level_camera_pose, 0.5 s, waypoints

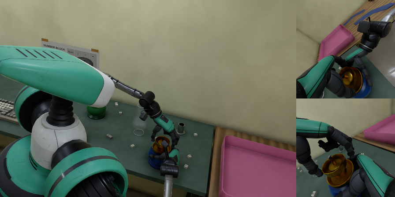R 154 805 916, -46 51 73, 84 0 54, 96, tips 16 -19 119, 22 98 126, 5 102 126, -12 102 123, -28 99 105. L 150 739 910, 0 100 1, -95 0 30, 80, tips 15 1 124, 24 -95 125, 7 -94 125, -10 -40 66, -22 -39 59. Base. Camera 868, 5 49 87, 99 -11 0
R538701479454551573584500554096t500500500i500500500m500500500r500500500l500500500 L537685478500600501405500530080t500500500i500500500m500500500r500500500l500500500 B500500500

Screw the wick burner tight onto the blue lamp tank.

R538702479454551572584500554089t497513504i497483502m501491501r501497500 L538685478500600500417500444081
